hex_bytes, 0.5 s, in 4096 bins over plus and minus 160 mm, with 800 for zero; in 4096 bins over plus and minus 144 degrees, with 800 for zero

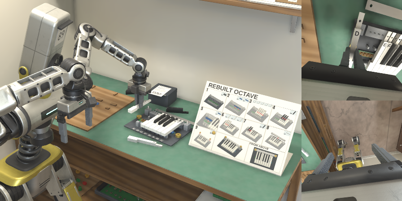R -221 692 1132, 0 100 0, -51 0 -86, 110. L -38 951 1808, 0 100 -1, 80 0 -60, 13. Base. Camera 1033, 1 46 89, 100 -2 0

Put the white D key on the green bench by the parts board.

80080080080080080000090E4269BB8028057FFFFF800800800
